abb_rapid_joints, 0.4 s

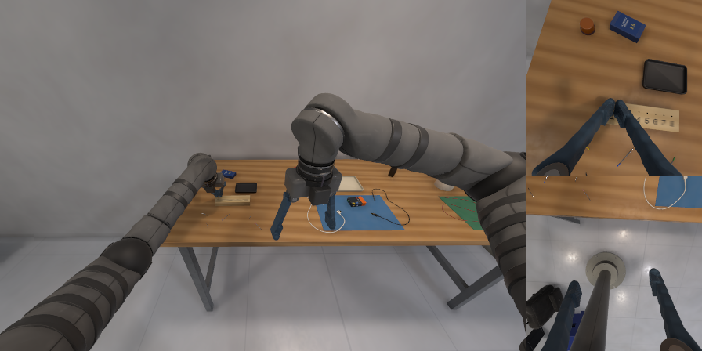R joints 92 36 -74 122 -126 131 -150, 399 -115 272, 0 0 -100, 17 -99 0, 124. L joints 56 10 -36 56 54 -91 47, 781 166 54, 45 -4 -89, -5 -100 2, 0. Camera 107 -5 642, 80 -4 -59, -5 -100 0
T_ROB_R: MoveAbsJ [92.2,36.4,-73.9,121.8,-126.4,130.6,-149.9], vmax, fine, tool0;
T_ROB_R: g_MoveTo 124.0;
T_ROB_L: MoveAbsJ [56.0,10.2,-35.9,56.1,53.7,-90.5,47.3], vmax, fine, tool0;
T_ROB_L: g_MoveTo 0.3;

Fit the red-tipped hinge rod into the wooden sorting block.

T_ROB_L: MoveAbsJ [55.6,10.0,-36.2,55.3,53.1,-89.2,46.8], vmax, fine, tool0;
T_ROB_L: g_MoveTo 0.4;
